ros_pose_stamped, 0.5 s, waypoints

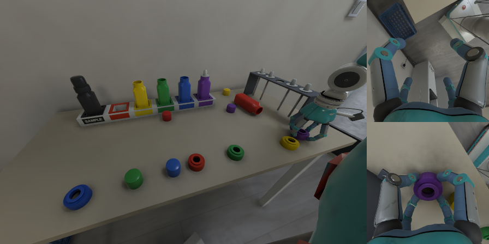R 160 -622 19, 2 -1 -100, 33 95 0, 46, tips 0 -29 123, 30 0 122, 0 30 122, -30 0 123. L 349 327 326, -1 1 -100, 0 -100 -1, 100, tips 0 57 123, 57 0 123, 0 -57 123, -57 0 123. Base. Head -36 38. Camera 146 -51 343, 64 -46 -62, -59 -81 0
right_pose: {position: {x: 0.1603, y: -0.6224, z: 0.0193}, orientation: {x: 0.165, y: 0.986, z: -0.002, w: 0.010}}
right_gripper: {position: 0.0458}
right_thumb: {thumb_x: 0.0000, thumb_y: -0.0289, thumb_z: 0.1228}
right_index: {index_x: 0.0297, index_y: 0.0000, index_z: 0.1224}
right_middle: {middle_x: 0.0000, middle_y: 0.0303, middle_z: 0.1224}
right_ring: {ring_x: -0.0296, ring_y: 0.0000, ring_z: 0.1226}
left_pose: {position: {x: 0.3490, y: 0.3269, z: 0.3258}, orientation: {x: -1.000, y: 0.000, z: 0.004, w: 0.004}}
left_gripper: {position: 0.1001}
left_thumb: {thumb_x: 0.0000, thumb_y: 0.0567, thumb_z: 0.1231}
left_index: {index_x: 0.0568, index_y: 0.0000, index_z: 0.1232}
left_middle: {middle_x: 0.0000, middle_y: -0.0567, middle_z: 0.1232}
left_ring: {ring_x: -0.0567, ring_y: 0.0000, ring_z: 0.1232}
base: {forward: 0.0000, left: 0.0000, turn_left: 0.000}
head: {pan: -0.627, tilt: 0.664}

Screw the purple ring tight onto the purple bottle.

right_pose: {position: {x: 0.1654, y: -0.6215, z: 0.1197}, orientation: {x: 0.098, y: 0.995, z: -0.004, w: 0.010}}
right_gripper: {position: 0.0303}
right_thumb: {thumb_x: 0.0000, thumb_y: -0.0014, thumb_z: 0.1083}
right_index: {index_x: -0.0069, index_y: 0.0000, index_z: 0.1009}
right_middle: {middle_x: 0.0000, middle_y: -0.0077, middle_z: 0.1009}
right_ring: {ring_x: 0.0079, ring_y: 0.0000, ring_z: 0.1001}
left_pose: {position: {x: 0.3489, y: 0.3270, z: 0.3258}, orientation: {x: -1.000, y: 0.000, z: 0.004, w: 0.004}}
left_gripper: {position: 0.1004}
left_thumb: {thumb_x: 0.0000, thumb_y: 0.0569, thumb_z: 0.1231}
left_index: {index_x: 0.0571, index_y: 0.0000, index_z: 0.1226}
left_middle: {middle_x: 0.0000, middle_y: -0.0571, middle_z: 0.1226}
left_ring: {ring_x: -0.0571, ring_y: 0.0000, ring_z: 0.1226}
head: {pan: -0.626, tilt: 0.661}
